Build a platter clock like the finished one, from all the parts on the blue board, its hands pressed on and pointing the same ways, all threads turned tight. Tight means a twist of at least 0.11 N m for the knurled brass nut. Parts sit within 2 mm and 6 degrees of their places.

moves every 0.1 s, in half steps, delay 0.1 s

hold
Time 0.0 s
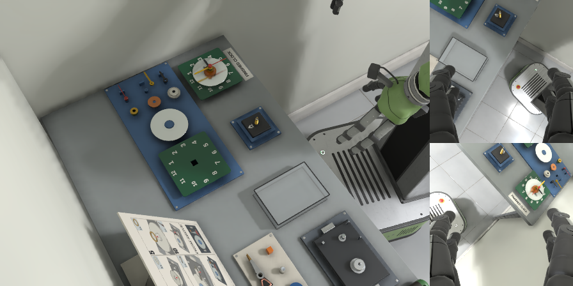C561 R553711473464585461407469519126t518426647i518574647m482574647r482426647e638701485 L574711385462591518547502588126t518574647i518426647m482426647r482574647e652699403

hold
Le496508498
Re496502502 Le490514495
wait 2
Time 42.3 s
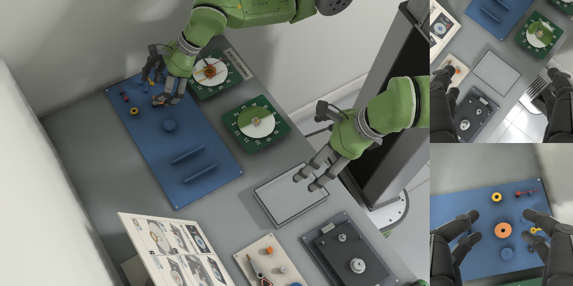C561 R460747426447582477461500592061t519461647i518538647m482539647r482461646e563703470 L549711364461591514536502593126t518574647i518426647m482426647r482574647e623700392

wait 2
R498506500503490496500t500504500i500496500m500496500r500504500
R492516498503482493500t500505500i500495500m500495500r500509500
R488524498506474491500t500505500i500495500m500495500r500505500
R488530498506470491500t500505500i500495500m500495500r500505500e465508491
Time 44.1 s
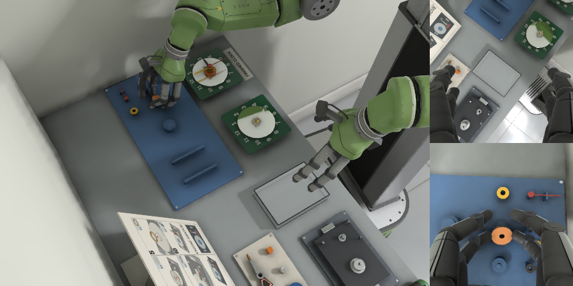C561 R457756425460587470441500580023t519481647i518520647m482523647r482477647e555705468 L549711365460591514536502593126t518574647i518426647m482426647r482574647e623701391

Rt500507497i500489496m500486495r500513496
hold
hold
R502500500t500498501i500503501m500493498r500507498
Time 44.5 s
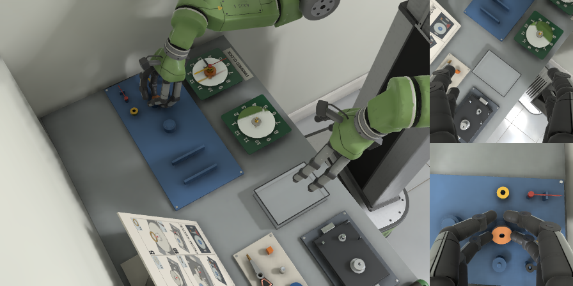C561 R457755425460587470441500580007t519487644i518510643m482521646r482479646e555705468 L549711365460591514536502593126t518574647i518426647m482426647r482574647e623701391

Rt500496502i500505502m500495499r500506499
Rt500497501i500504501m500494499r500506498
Rt499500500i500500501m500493498r500507498
R502496500t500502499i500497499m500491497r500509497
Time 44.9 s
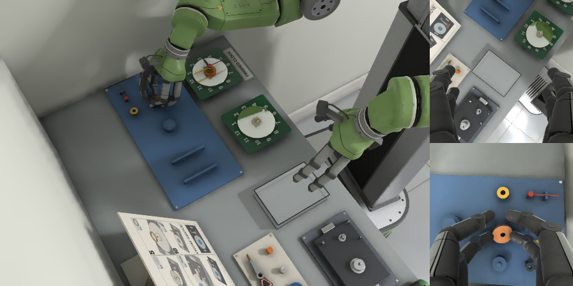C561 R457755425460587470441500581014t519484645i518514644m482520645r482480646e555705468 L549711365460591514536502593126t518574647i518426647m482426647r482574647e623701391

R502490500t500503499i500496499m500490497r500509497
R500478500r500509497
R500470500i500498499
R502476500
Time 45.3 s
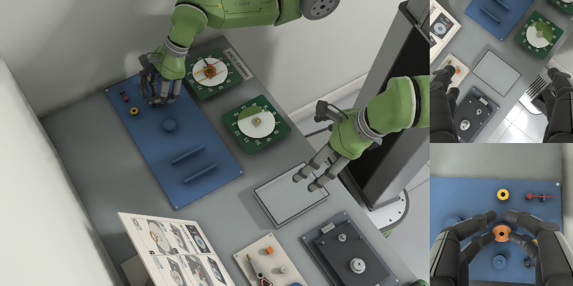C561 R457752425460587470441500580007t518487644i518510643m482518645r482483645e555705468 L548711365461591514536502593126t518574647i518426647m482426647r482574647e623701391

hold
hold
hold
hold
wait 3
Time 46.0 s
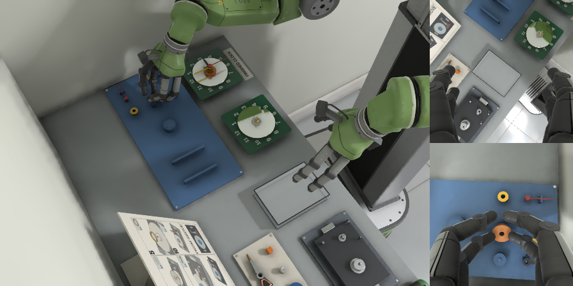C561 R457750425460587470441500580006t518487644i518510643m482518645r482483645e555704468 L549711365460591514536502593126t518574647i518426647m482426647r482574647e623701391

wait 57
R502478500503500496500
R504458499503500493500
R522452494506502489500
R543460486509502485500
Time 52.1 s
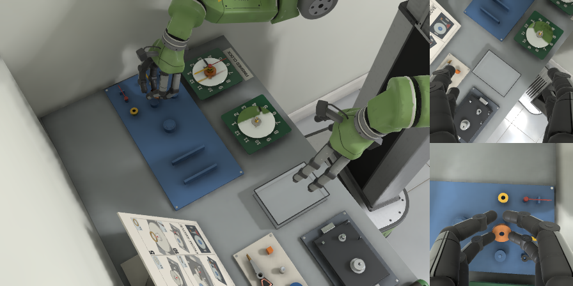C561 R458746425462588471441501581006t518487644i518510643m482518645r482483645e553703468 L549711365460591514536502593126t518574647i518426647m482426647r482574647e623701391

R572476477512502482500
R591492473512502482500
R599500470512504482500
R602502469514504480500
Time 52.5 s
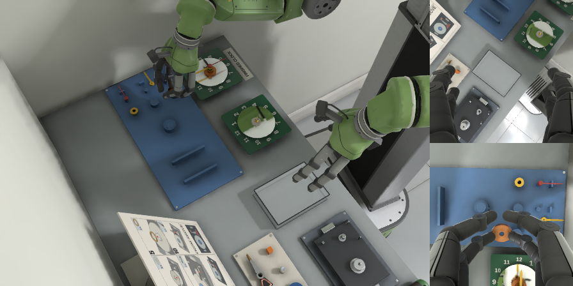C561 R471741421472594479442501582006t518487644i518510643m482518645r482483645e556702466 L549711365461591514536502593126t518574647i518426647m482426647r482574647e623701391

R602502469514502480500
R601502471512502480500
R601502471512502480500
R602502469512502482500
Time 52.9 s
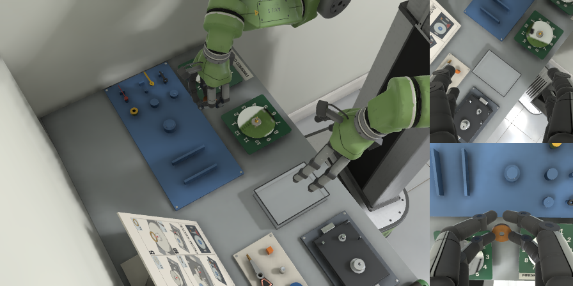C561 R493741414484598489444501583006t518487644i518510643m482518645r482483645e562701466 L549711364461591514536502593126t518574647i518426647m482426647r482574647e623701391

R597504472512502482500
R586504476511502484500
R565506482509502487500
R541510490506502491500
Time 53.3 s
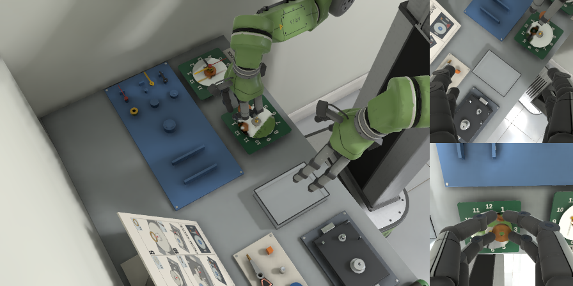C561 R514742408496600497446500584006t518487644i518510643m482518645r482483645e565699466 L549711364460591514536502593126t518574647i518426647m482426647r482574647e623701391

R519512496
R506508499
hold
hold
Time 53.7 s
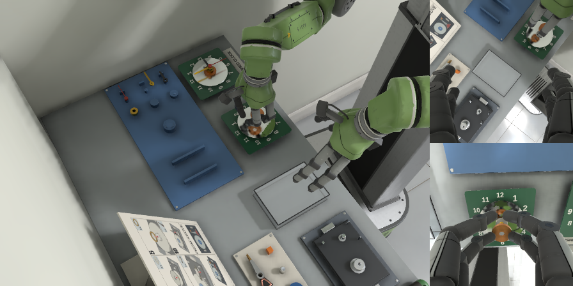C561 R519744407500600500447500585006t518487644i518510643m482518645r482483645e565699465 L549711364460591514536502593126t518574647i518426647m482426647r482574647e623701391

R502500500
hold
hold
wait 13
R502508502
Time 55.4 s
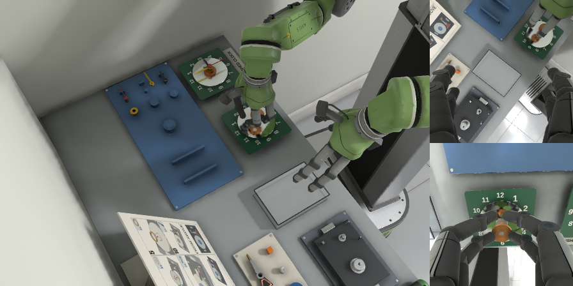C561 R519744407500600500447500585006t518487644i518510643m482518645r482483645e565699465 L549711364460591514536502593126t518574647i518426647m482426647r482574647e623701391

R502518502
R502526500
R500526500
R502524502
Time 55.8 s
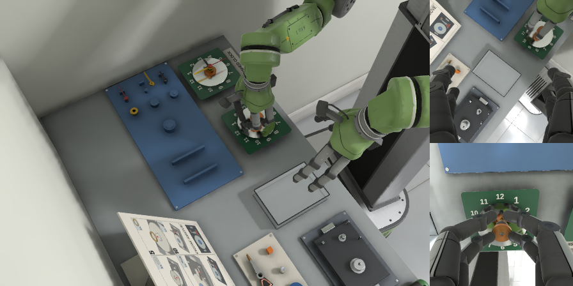C561 R519749407500600500447500585006t518487644i518510643m482518645r482483645e566701466 L549711364460591514536502593126t518574647i518426647m482426647r482574647e623701391

R502518502
R502510500
hold
hold
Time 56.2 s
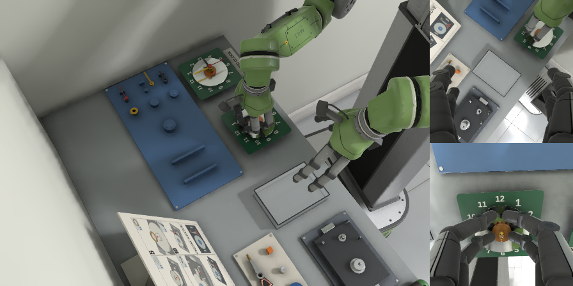C561 R519752407500600500447500585006t518487644i518510643m482518645r482483645e566702466 L549711364460591514536502593126t518574647i518426647m482426647r482574647e623701391

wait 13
Rt500499500i500501500m500493498r500507498
R500498502t500495501i500506501m500498499r500501499
Rt500488502i500515503m500507501r500493501
R502494502t500485503i500518504m500512502r500488502
R500480502i500515503m500512502
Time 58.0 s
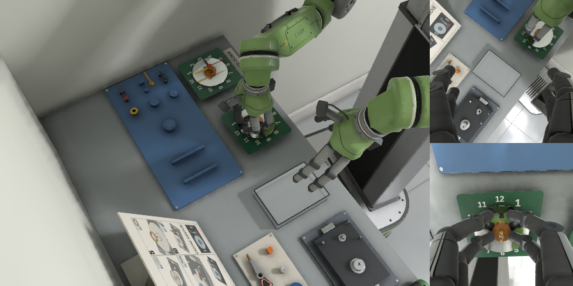C561 R519752407500600500447500585022t518480645i518518644m482520645r482480645e566702466 L549711364460591514536502593126t518574647i518426647m482426647r482574647e623701391

R498464502
R487464504t500498500m500503500
R479476504
R485488503
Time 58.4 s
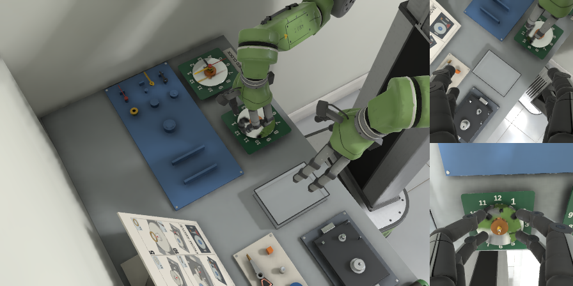C561 R517745407500600500447500585042t518471647i518529647m482529647r482471647e565700465 L549711364460591514536502593126t518574647i518426647m482426647r482574647e623701391

R496496501
hold
hold
hold
hold
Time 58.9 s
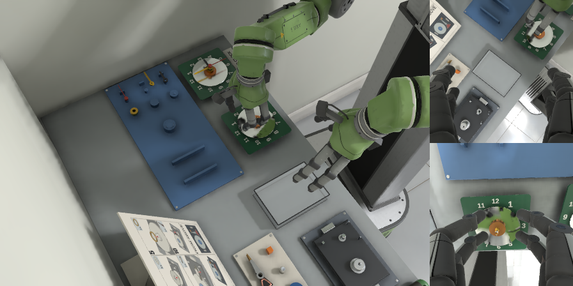C561 R516744407500600500447500585043t518471647i518529647m482529647r482471647e564699464 L549711364460591514536502593126t518574647i518426647m482426647r482574647e623701391

Rt500497501i500502501m500502501r500497501
Rt500487503i500513503m500513503r500487503
Rt500472503i500529503m500529503r500471503
Rt500465501i500538500m500538500r500462500
Rt500471498i500533497m500533497r500467497
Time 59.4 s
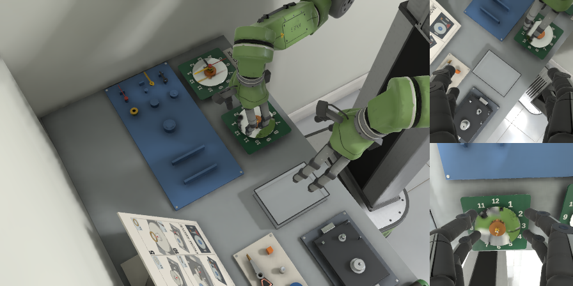C561 R516744407500600500447500585080t518451650i518548650m482548650r482452650e564699464 L549711364460591514536502593126t518574647i518426647m482426647r482574647e623701391

Rt500481496
hold
hold
hold
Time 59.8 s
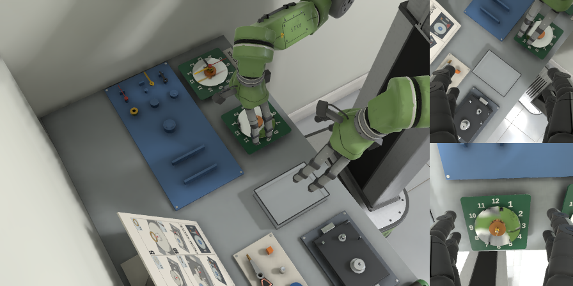C561 R516744407500600500447500585126t518427647i518574647m482574647r482426647e564699464 L549711364460591514536502593126t518574647i518426647m482426647r482574647e623701391

hold
R487500504497514504500t500510501i500494500m500494500r500505500
R468500506495528507500t500513501i500489500m500489500r500511500
R449502509492544511500t500512500i500489500m500489500r500511500
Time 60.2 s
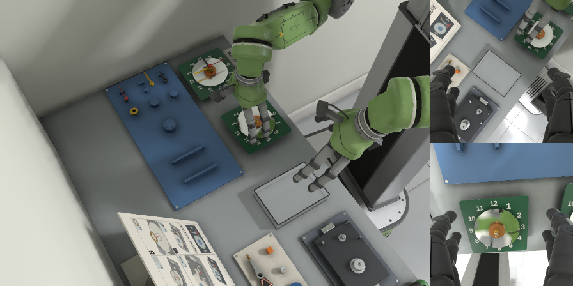C561 R513745408498600499453500588123t518431647i518571647m482571647r482429647e564700464 L549711364460591514536502593126t518574647i518426647m482426647r482574647e623701391

R439504511489556514500t500508499i500490499m500490499r500510499
R431504511487564516500t500505499i500490499m500490499r500510499
R429504511485566515500t500504499i500490499m500490499r500510499
R427504510481568515500t500504500i500488500m500489500r500511500
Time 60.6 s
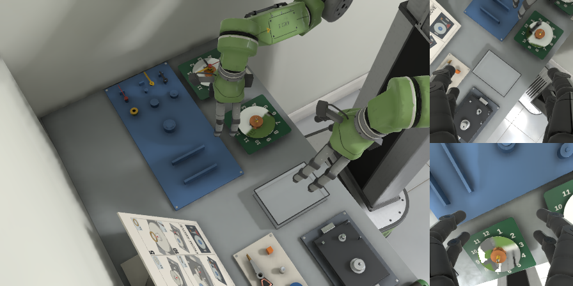C561 R499746409487599493493506600098t518443647i518556647m482556647r482443647e562702464 L549711364460591514536502593126t518574647i518426647m482426647r482574647e623701391

R427504510477566514500t500506500i500487498m500488498r500512498
R427506510475566513500t500508500i500487494m500487494r500513494
R426506512475566513500t500508500i500487488m500487489r500513489
R428504513471564511500t500508499i500488486m500487486r500513486
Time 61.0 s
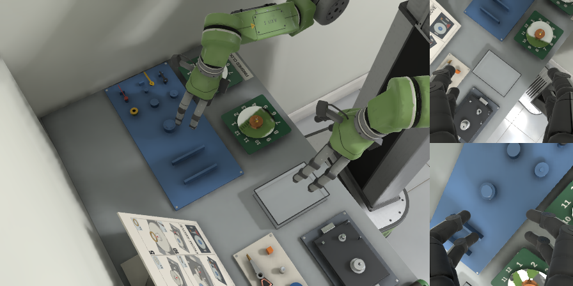C561 R482747411473595487541523588074t518450646i518541643m482541643r482459643e559704464 L549711364460591514536502593126t518574647i518426647m482426647r482574647e623701391

R429504511469562510500t500508496i500489490m500489490r500511490
R427504510468562508500t500509492i500490495m500490494r500511494
R429504511466562508500t500510488i500491498m500491498r500509498
R431504511464558507500t500512488i500494499m500494499r500506499
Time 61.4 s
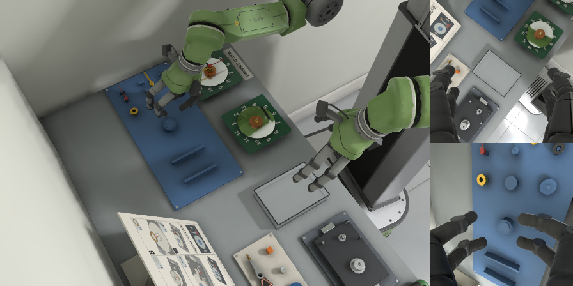C561 R466748413460590482573543553050t518461641i518527631m482527631r482473631e556706464 L549711364460591514536502593126t518574647i518426647m482426647r482574647e623701391

R437504510466550506500t500510492i500496500m500496500r500504500
R454502507473538505500t500508496
R470502506481526504500t500507499
R483500503489514502500t500500499i500497499m500496499r500503499
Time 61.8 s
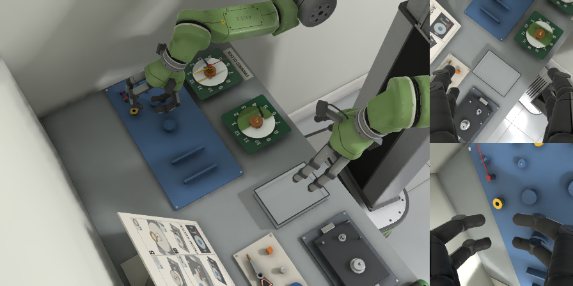C561 R453749415450584477583553515033t518473631i518522631m482522631r482478631e552706464 L549711365460591514536502593126t518574647i518426647m482426647r482574647e623701391

R494500501496508501500t500502500i500500499m500499500r500500499
Ri500499499m500499499r500501499
Rt500504499i500496499m500497499r500504499
Rt500502500i500501501m500501500r500499501
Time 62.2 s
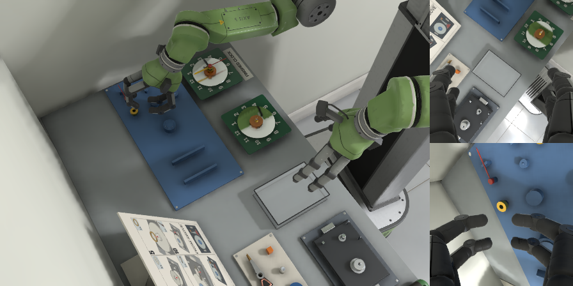C561 R451749415449583477584554509029t518476631i518521630m482521630r482479630e552706464 L549711365460591514536502593126t518574647i518426647m482426647r482574647e623701391

hold
R500500500
R496502499502500492500
R494508499507500483500
R489514496514500472500
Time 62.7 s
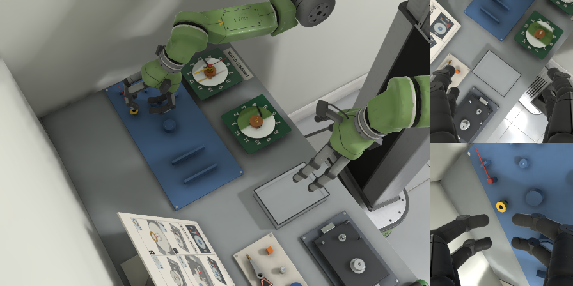C561 R451750415450584478585552509028t518478630i518522631m482521630r482478631e550705463 L549711365460591514536502593126t518574647i518426647m482426647r482574647e623701391

R483520493517500463500
R482520490519500457500
R482520490519500457500
R483520493518500461500
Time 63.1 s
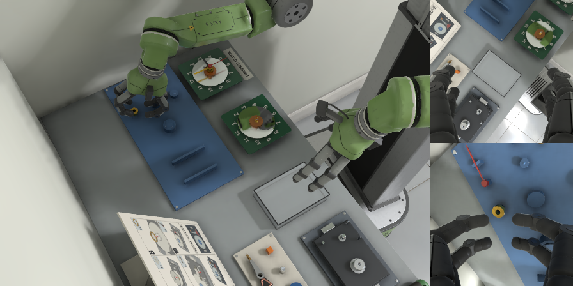C561 R448754414474596488595528514028t518478631i518522631m482521630r482478631e534697455 L549711364460591513536502593126t518574647i518426647m482426647r482574647e623701391

R487518495517498467500
R494520497510500478500
R500518500504500489500
R504512503
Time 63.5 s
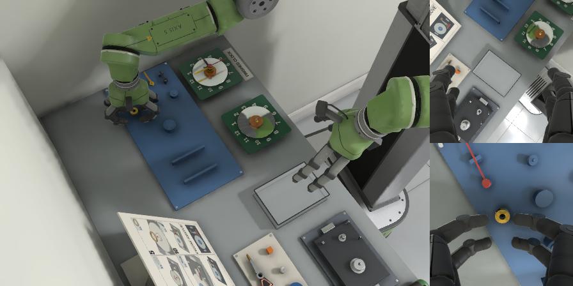C561 R445759412498600499599502516028t518478631i518522631m482521630r482478631e515681446 L548711364460591514536502593126t518574647i518426647m482426647r482574647e623701392

R502502500500500500500
hold
hold
hold
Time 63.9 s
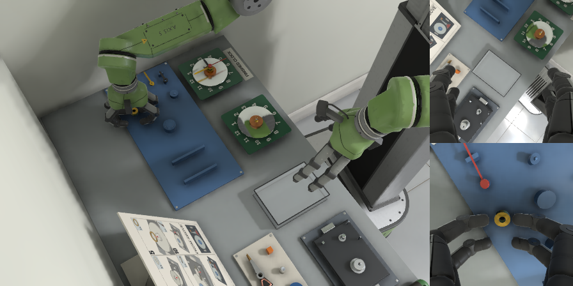C561 R445761412500600500599500516028t518478631i518522631m482521630r482478631e513678445 L549711365460591513536502593126t518574647i518426647m482426647r482574647e623701392

hold
R502500502t500506500i500494500m500495501r500506500
Rt500511500i500489500m500490501r500511500
R504500501t500502499i500497499m500498499r500503499
Rt500499500i500500499m500499500r500501500
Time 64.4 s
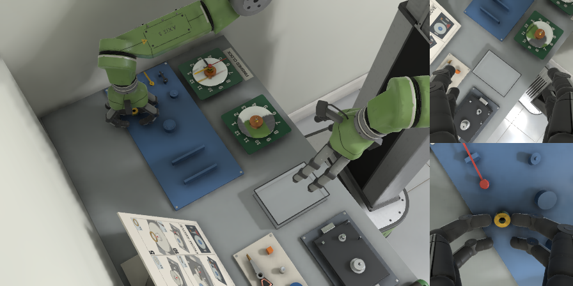C561 R445761412500600500599500516019t518483631i518518631m482518631r482482631e513678445 L549711364460591514536502593126t518574647i518426647m482426647r482574647e623701392

Rt500497500i500501499m500496500r500504500
Rt500500499i500495499m500496499r500504499
Rt500503498i500492497m500493497r500507497
Rt500506498i500489496m500492496r500508496
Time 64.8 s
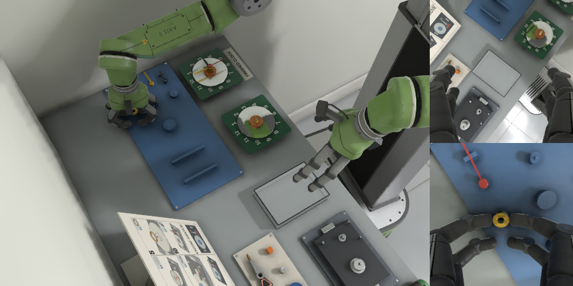C561 R446762412500600500599500516019t518482630i518517630m482514631r482487631e513678445 L549711365460591514536502593126t518574647i518426647m482426647r482574647e623701392

Rt500505498
Rt500505498i500490496m500495498r500505498
hold
R500496502
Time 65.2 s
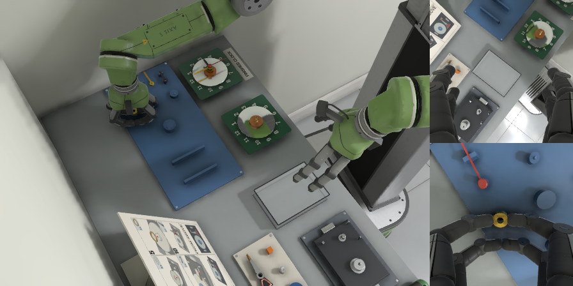C561 R446762412500600500599500516015t518484630i518514630m482507627r482493627e513679445 L549711365460591514536502593126t518574647i518426647m482426647r482574647e623701392

R500492502
R502484502
R502472500
R502468500
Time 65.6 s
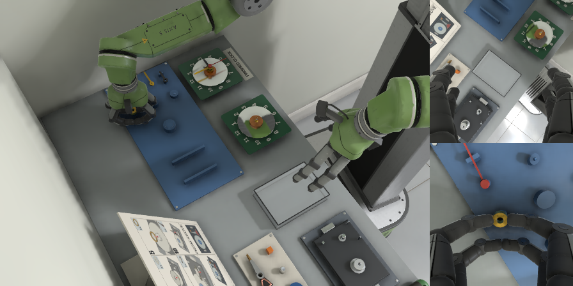C561 R445760412500600500599500516014t518483630i518514630m482507627r482494627e513679445 L549711364460591514536502593126t518574647i518426647m482426647r482574647e623701392

R504478501
hold
hold
hold
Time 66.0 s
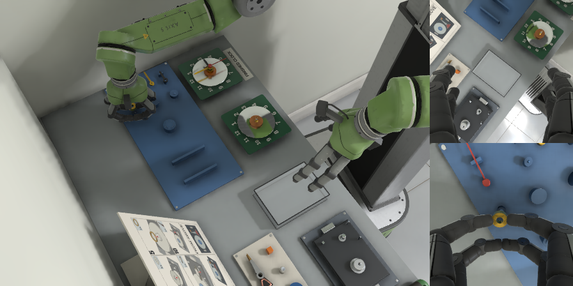C561 R446756412500600500599500516014t518483630i518514630m482507627r482494627e514680446 L549711365460591514536502593126t518574647i518426647m482426647r482574647e623701392

R500482502500486500500
R504464501500468500500
R516454501500446500500
R534454503500430500500
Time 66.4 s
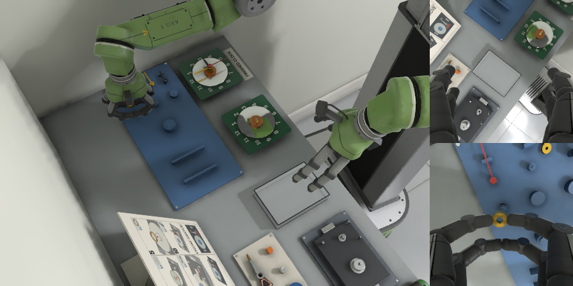C561 R446751412500600500595500532014t518483630i518514630m482507627r482494627e515680446 L548711364461591514536502593126t518574647i518426647m482426647r482574647e623701392

R556470503500426500500
R575488502500424500500
R585500502502424498500
R587502503502424498500
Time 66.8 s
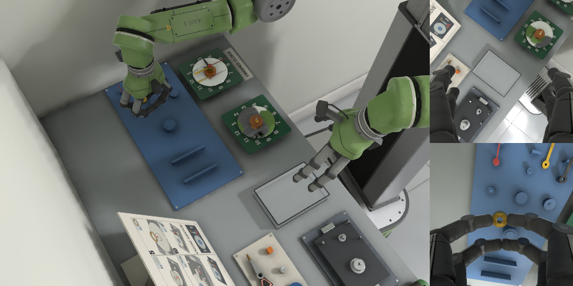C561 R459746413499600499563501578014t518483630i518514630m482507627r482494627e525687449 L549711365461591514536502593126t518574647i518426647m482426647r482574647e623701392

R585502502500424498500
R585502502500424498500
R585504502500424498500
R585502504500424498500
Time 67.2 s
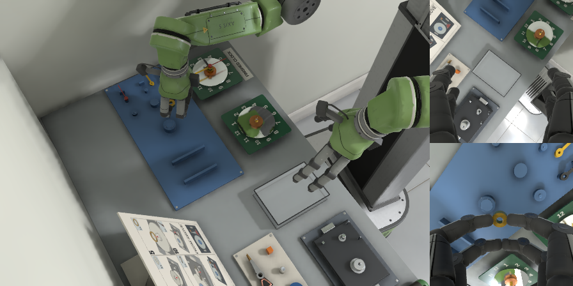C561 R477746413500600500511500599014t518483630i518514630m482507627r482494627e540693454 L549711364461591514536502593126t518574647i518426647m482426647r482574647e623701392

R585502502500424498500
R585502502500424500500
R585502502500426500500
R585502502500426498500
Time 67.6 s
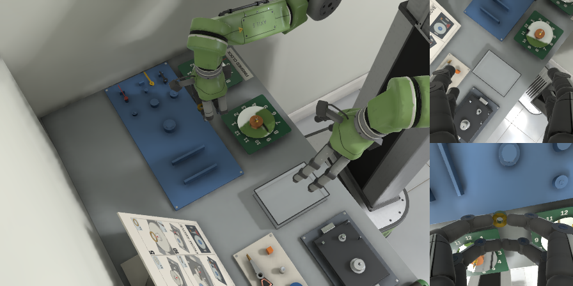C561 R495747413499600500456500590014t518483630i518514630m482507627r482494627e554696460 L549711364461591514536502593126t518574647i518426647m482426647r482574647e623701391

R583502504500426498500
R583502504500426498500
R579502503500428498500
R573502502500436498500e535502531
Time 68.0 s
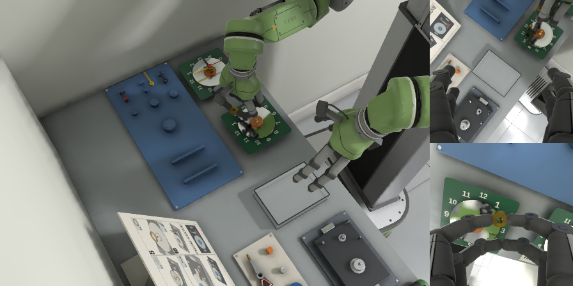C561 R513747414500600500415500553014t518483630i518514630m482507627r482494627e565696467 L549711364461591514536502593126t518574647i518426647m482426647r482574647e623701391

R555504502500452500500
R534510503500470500500
R516510499500486498500
R506508499
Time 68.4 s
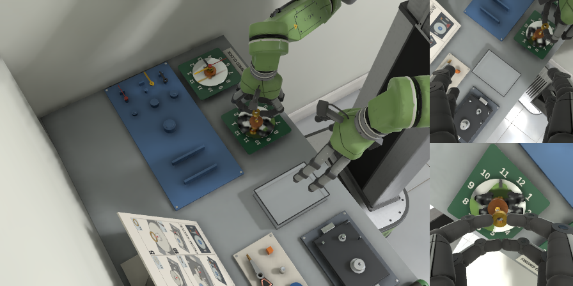C561 R523748414499600500403499523014t518483630i518514630m482507627r482494627e571697473 L549711365460591514536502593126t518574647i518426647m482426647r482574647e623701391

R500504500498500498500
hold
hold
hold
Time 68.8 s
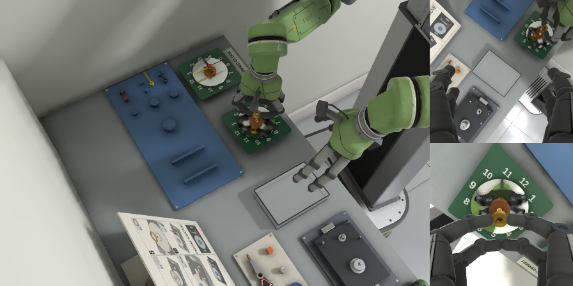C561 R524749414501600500403501523014t518483630i518514630m482507627r482494627e571697473 L549711364460591514536502593126t518574647i518426647m482426647r482574647e623701391

R502512500
R500522500
R500526500
R500522500
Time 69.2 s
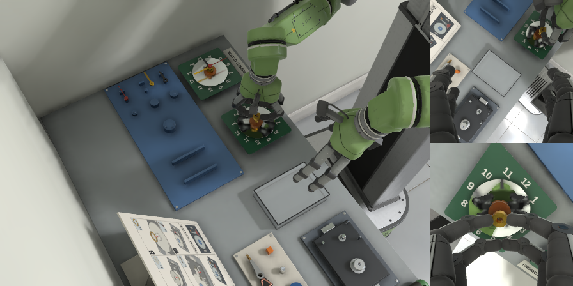C561 R523752414501600500403501523014t518483630i518514630m482507627r482494627e571698473 L549711365460591514536502593126t518574647i518426647m482426647r482574647e623701391

R502514500
hold
R502502502
hold
